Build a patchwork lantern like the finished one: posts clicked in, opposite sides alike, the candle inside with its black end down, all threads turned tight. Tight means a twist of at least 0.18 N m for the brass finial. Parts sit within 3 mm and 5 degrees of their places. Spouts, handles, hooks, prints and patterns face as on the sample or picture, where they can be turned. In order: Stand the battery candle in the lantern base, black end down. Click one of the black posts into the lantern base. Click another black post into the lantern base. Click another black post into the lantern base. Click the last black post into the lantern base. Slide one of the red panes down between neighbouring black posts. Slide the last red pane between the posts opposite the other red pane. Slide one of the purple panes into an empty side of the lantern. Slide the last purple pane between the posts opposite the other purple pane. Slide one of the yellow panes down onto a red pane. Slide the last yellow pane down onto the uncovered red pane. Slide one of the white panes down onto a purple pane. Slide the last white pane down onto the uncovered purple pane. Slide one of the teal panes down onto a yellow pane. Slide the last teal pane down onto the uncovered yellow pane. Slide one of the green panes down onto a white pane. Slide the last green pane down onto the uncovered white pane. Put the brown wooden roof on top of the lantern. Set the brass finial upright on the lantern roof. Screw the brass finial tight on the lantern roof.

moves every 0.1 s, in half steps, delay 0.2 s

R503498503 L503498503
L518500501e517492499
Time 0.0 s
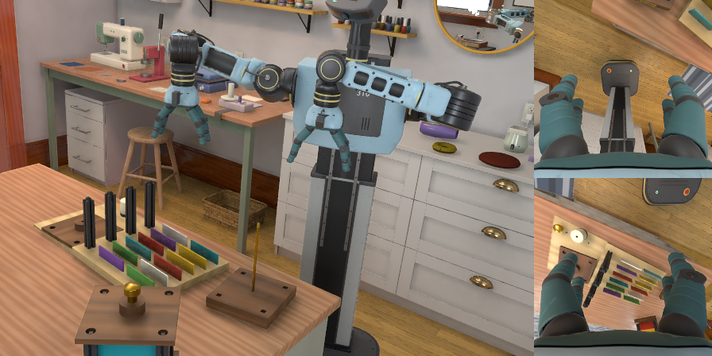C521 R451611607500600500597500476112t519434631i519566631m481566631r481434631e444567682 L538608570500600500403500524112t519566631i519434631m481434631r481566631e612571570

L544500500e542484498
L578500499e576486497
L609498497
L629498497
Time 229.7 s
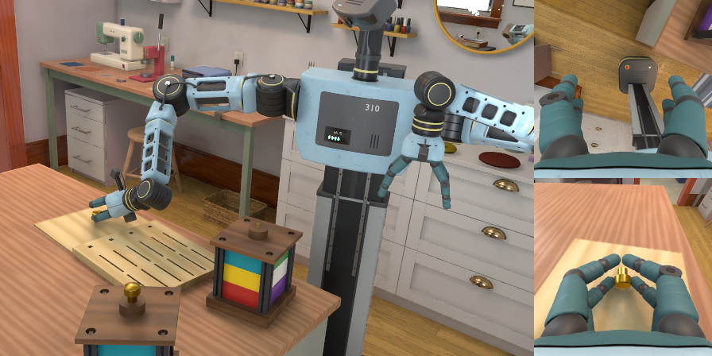C521 R398663600425547546552499585000t518492627i519503625m481517631r481481631e441591637 L584608527500600500404500529112t519566631i519434631m481434631r481566631e657575536

R584442437491488463500t500493503i500509504m500495499r500506499
R589446431490488460500t500492503i500511504m500497499r500504499
R590450429490488460500i500509503r500504499
R593452428490488460500t500503498i500497498m500487495r500513495
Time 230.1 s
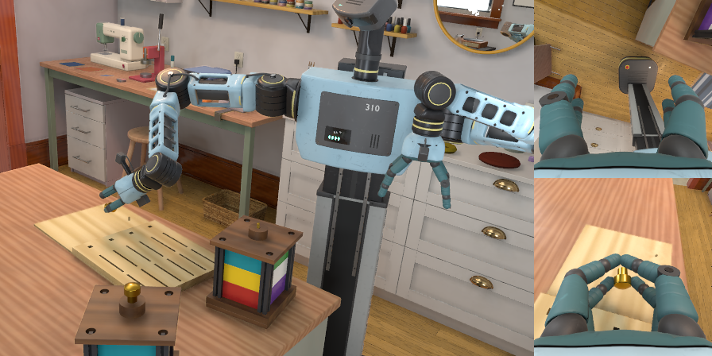C521 R411653590433564538545494589001t519489629i519506627m481518631r481480631e441588639 L584608527500600500404500529112t519566631i519434631m481434631r481566631e657575536

R594454427490488460500t500512495i500483492m500477490r500524490
R596454428490488460500t500516492i500478488m500472486r500528486
R594456427490488460500t500511495i500483491
R594458427490488460500t500503499i500494498m500480492r500520492
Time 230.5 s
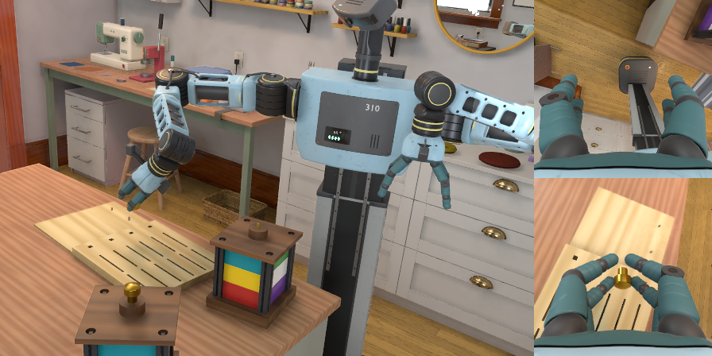C521 R426646579447579530537490592002t519489628i519507627m481518631r481481631e441587636 L584608527500600500404500529112t519566631i519434631m481434631r481566631e657575536

R596458428490488460500t500497502i500504502m500490497r500510497e499488440
R597460426490488460500t500492503i500511504m500497499r500503499e501488436
R597460426489490462500e502488435
R595462425490490460500t500497501i500504502m500493498r500507498e508492436
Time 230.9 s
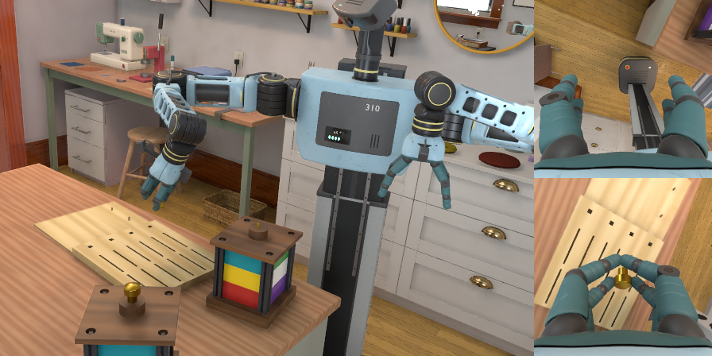C521 R445638563468592521525487596000t519490628i519505626m481518631r481481631e440585624 L584608527500600500404500529112t519566631i519434631m481434631r481566631e657574536

R595462425490488460500t500508497i500489496m500481493r500518493e513490436
R597462426490488460500t500516493i500478489m500472487r500528487
R597464426489488459500m500472486
R597464426489488459500t500507497i500489494m500476489r500525489
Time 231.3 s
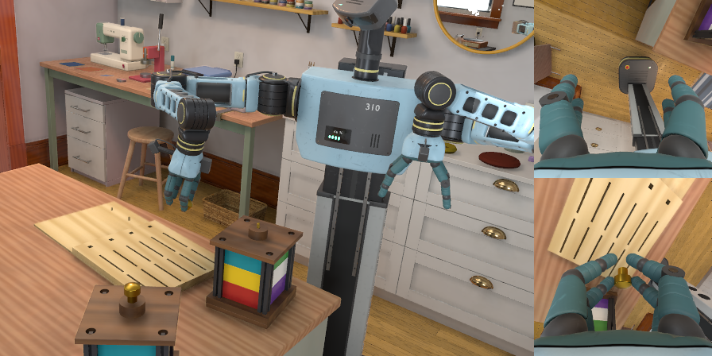C521 R460632551487598515517488598007t519487629i519510628m481518631r481481631e441584615 L584608527500600500404500529112t519566631i519434631m481434631r481566631e657574536

R595468425489488459500t500499500i500499499m500485494r500516494
R594470427489488459500t500493502i500509503m500495498r500505498
R593474428490488457500t500492503i500511504m500497499r500503499
R590480429490488457500t500496502i500506502m500493498r500507498
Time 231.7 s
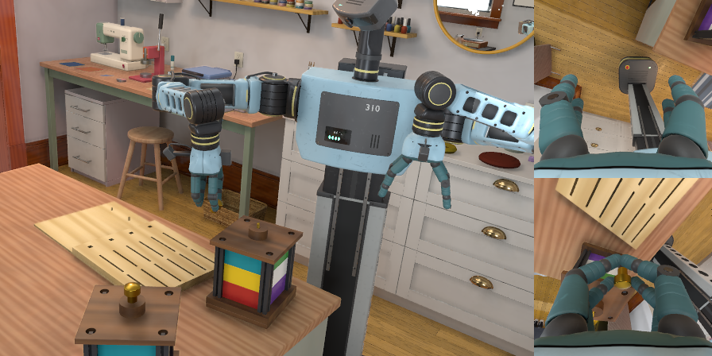C521 R480625536513599508505492600000t519491628i519504626m481518631r481481631e446584601 L584608527500600500404500529112t519566631i519434631m481434631r481566631e657574536

R578488438489490462500t500506498i500492496m500482493r500519493
R559502455491492467500t500515493i500479489m500472487r500528487
R538506473492494477500t500514493i500480489m500472486
R519506487t500509496i500487493r500527487
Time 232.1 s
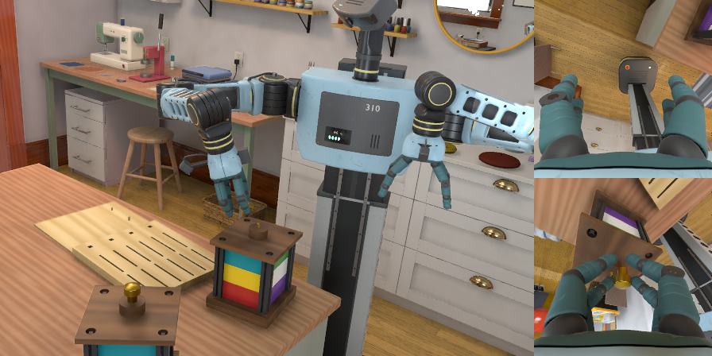C521 R495622524536593504496497600002t519489629i519507627m481518631r481481631e450586592 L584608527500600500404500529112t519566631i519434631m481434631r481566631e657574536

R507502495497500494500t500503499i500495498m500480492r500520492
Rt500496501i500504502m500490496r500511496
Rt500492503i500511504m500497499r500503499
hold
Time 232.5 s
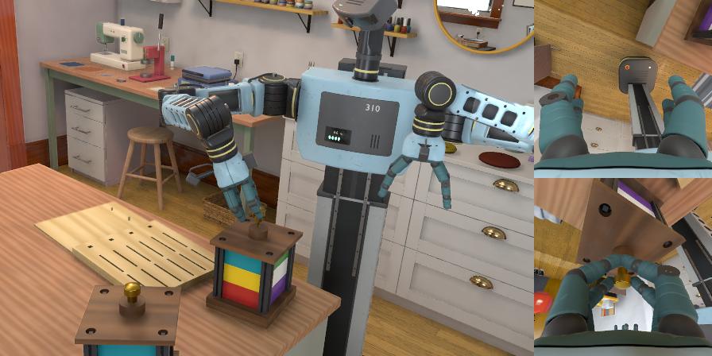C521 R499623521544590503494500600000t519492627i519503626m481517631r481481631e451588591 L584608527500600500404500529112t519566631i519434631m481434631r481566631e657574536

Rt500498501i500505502m500493498r500507498
Rt500508497i500490496m500482493r500519493
R500498504t500516493i500478489m500472487r500528487
Rm500472487
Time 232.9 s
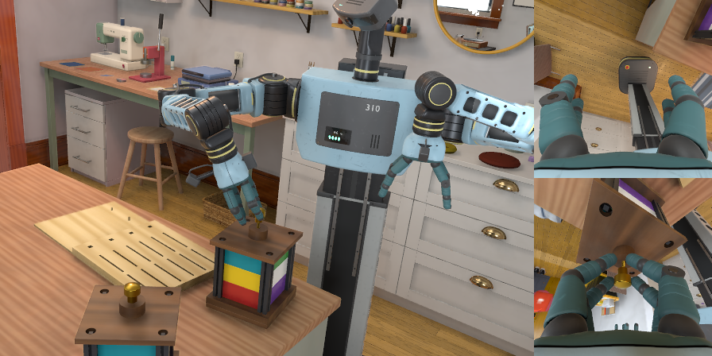C521 R499623521544590502494500600010t519485630i519512629m481519631r481480631e451588591 L584608527500600500404500529112t519566631i519434631m481434631r481566631e657575536

Rt500507497i500489494m500475488r500525489
Rt500499500i500499499m500485494r500515494
Rt500493502i500509503m500495498r500505498
Rt500492503i500511504m500497499r500503499
hold
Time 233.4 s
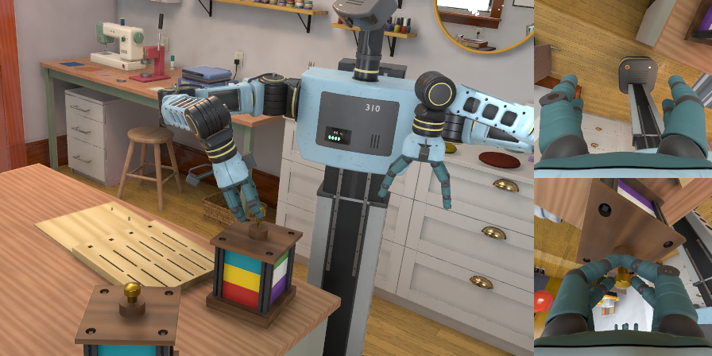C521 R499623521544590502494500600000t519491627i519504626m481518631r481481631e451588591 L584608527500600500404500529112t519566631i519434631m481434631r481566631e657574536

Rt500504499i500496498m500486495r500514495
Rt500513494i500482491m500476489r500524489
Rt500516493i500477488m500472486r500528487
Rt500511495i500483491
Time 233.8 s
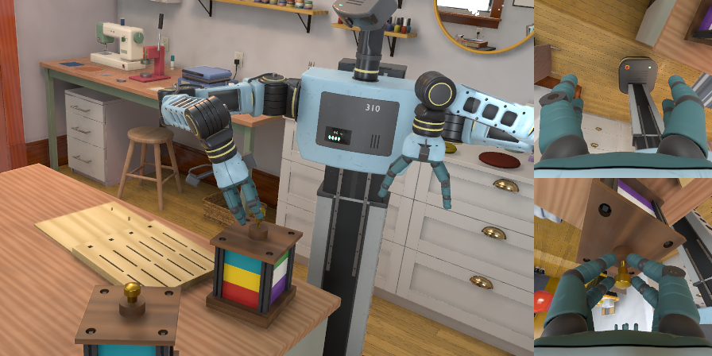C521 R499623521544590502494500600011t519485630i519512629m481519631r481481631e451588591 L584608527500600500404500529112t519566631i519434631m481434631r481566631e657574536

Rt500505498i500491496m500476490r500524490
Rt500499501i500501500m500486495r500514495
Rt500492503i500510504m500496499r500504499
Rt500492503i500511504m500497499r500503499
Rt500497501i500504502m500492497r500508498
Rt500508497i500490495m500481492r500519493
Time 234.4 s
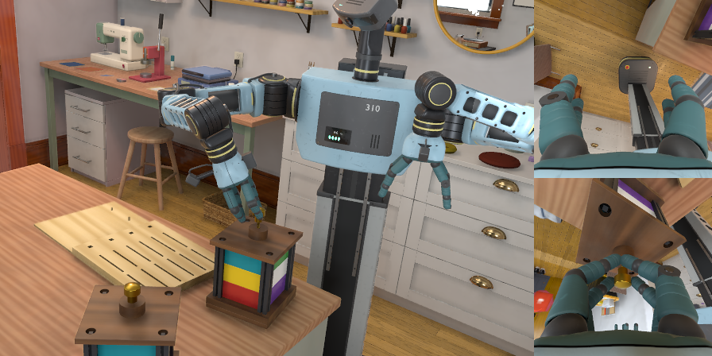C521 R499623521544590502494500600000t519490628i519505626m481518631r481481631e451588591 L584608527500600500404500529112t519566631i519434631m481434631r481566631e657574536

Rt500516493i500478488m500472486r500528487
hold
Rt500506497i500490495m500476489r500524489
Rt500499501i500500501m500486495r500514495
